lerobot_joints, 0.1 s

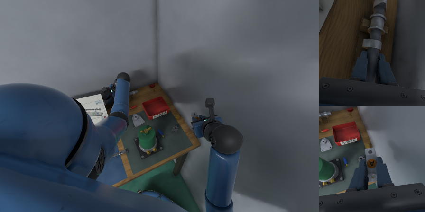R joints -38 13 137 -1 -104 168, 456 68 271, 59 42 -69, 70 -70 16, 21. L joints 36 37 55 -37 -93 -67, 455 656 43, -38 48 -79, 53 81 24, 22. Torso joints 698. Base. Camera 95 40 768, 54 32 -78, 51 -86 0
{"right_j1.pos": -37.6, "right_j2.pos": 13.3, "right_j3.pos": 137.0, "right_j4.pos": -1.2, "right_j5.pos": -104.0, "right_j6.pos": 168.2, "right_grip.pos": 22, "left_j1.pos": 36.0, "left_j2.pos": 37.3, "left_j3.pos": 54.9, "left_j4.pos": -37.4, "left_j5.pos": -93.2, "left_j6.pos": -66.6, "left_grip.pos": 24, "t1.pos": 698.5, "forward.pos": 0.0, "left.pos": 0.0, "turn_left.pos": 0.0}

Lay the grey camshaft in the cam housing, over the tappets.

{"right_j1.pos": -37.5, "right_j2.pos": 13.1, "right_j3.pos": 137.3, "right_j4.pos": -1.1, "right_j5.pos": -104.0, "right_j6.pos": 168.2, "right_grip.pos": 0, "left_j1.pos": 35.8, "left_j2.pos": 36.8, "left_j3.pos": 57.4, "left_j4.pos": -37.6, "left_j5.pos": -94.8, "left_j6.pos": -67.7, "left_grip.pos": 0, "t1.pos": 698.6, "forward.pos": 0.0, "left.pos": 0.2, "turn_left.pos": 0.0}
